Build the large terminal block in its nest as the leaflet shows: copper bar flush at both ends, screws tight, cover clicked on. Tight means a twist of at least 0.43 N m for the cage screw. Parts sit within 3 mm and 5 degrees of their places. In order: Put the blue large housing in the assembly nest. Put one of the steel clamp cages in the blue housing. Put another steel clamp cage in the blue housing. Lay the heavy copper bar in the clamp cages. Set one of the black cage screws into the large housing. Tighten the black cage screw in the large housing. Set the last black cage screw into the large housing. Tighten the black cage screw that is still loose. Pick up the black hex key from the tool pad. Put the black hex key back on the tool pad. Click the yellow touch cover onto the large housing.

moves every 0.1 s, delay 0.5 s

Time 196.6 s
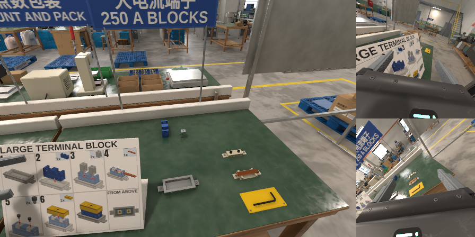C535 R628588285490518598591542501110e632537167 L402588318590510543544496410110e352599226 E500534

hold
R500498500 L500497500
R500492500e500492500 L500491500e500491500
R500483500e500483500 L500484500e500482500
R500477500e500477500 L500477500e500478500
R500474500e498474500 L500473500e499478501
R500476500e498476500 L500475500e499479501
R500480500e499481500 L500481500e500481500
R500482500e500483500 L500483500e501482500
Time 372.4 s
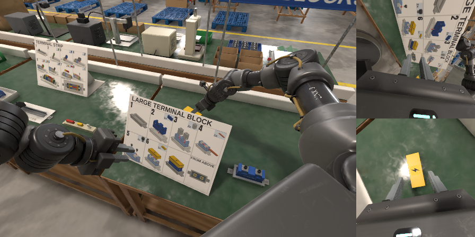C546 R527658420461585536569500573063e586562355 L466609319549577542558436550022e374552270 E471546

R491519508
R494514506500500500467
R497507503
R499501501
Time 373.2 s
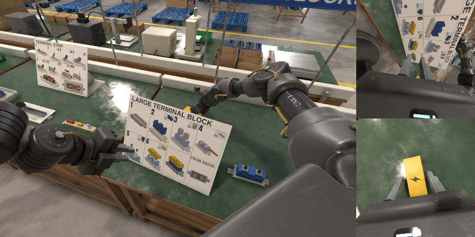C546 R522670426461585536569500573045e574572356 L466609319549577542558436550022e374552270 E471546

hold
R502487498
R507475494
R521471483500498500500
R535475470500495500500
R544478463500493500500
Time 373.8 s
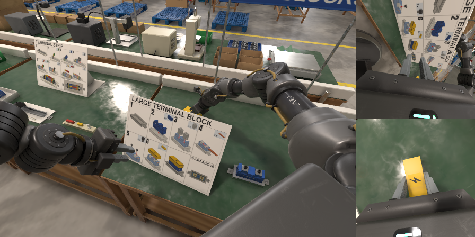C546 R522670426461585536569500573041e574572356 L466609319549577542558436550022e374552270 E471546

R546481461500493500500
R546483460499493500500
R544484458499493500500
R541486454499493500500
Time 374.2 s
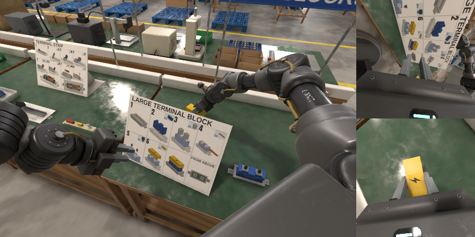C546 R530659419461585536567499575041e590563354 L466609319549577542558436550022e374552270 E471546

R539489452499493500500
R538491448500493500500
R535493447500494500500
R531496445499494500500
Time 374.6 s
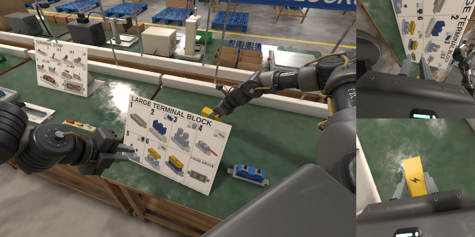C546 R549651401458585532559499581041e614556341 L466609319549577542558436550022e374552270 E471546

R528498443499493500500
R527499441499493500500
R525499442500493501500
R525500441499493500500
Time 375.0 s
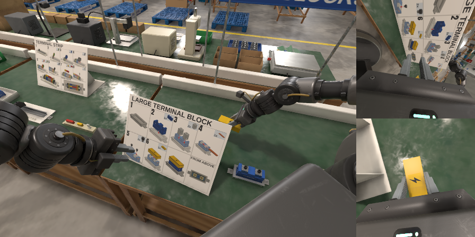C546 R565647380455585528551499586041e633556320 L466609319549577542558436550022e374552270 E471546

R525500442499494500500
R524500445500494500500e512495446
R521502450500495500500e507494449
R515507465499496500500e503497469
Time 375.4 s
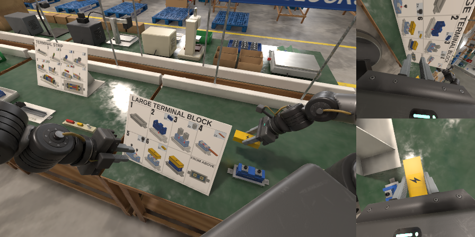C546 R577646355452585523542499591041e646557297 L466609319549577542558436550022e374552270 E471546

R508511480
R503509493
R501504499500500500500
hold
